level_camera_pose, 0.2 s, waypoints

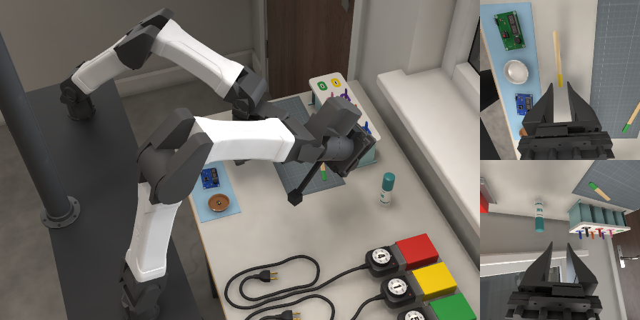R 174 1017 884, 57 63 53, -58 -15 80, 27. L -63 1131 1061, -6 98 19, 94 -1 34, 27. Camera 1171, -4 75 66, 100 5 0
R544754471557563553442485580027 L484783515494598519594499534027

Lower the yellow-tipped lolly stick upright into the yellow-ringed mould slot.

hold
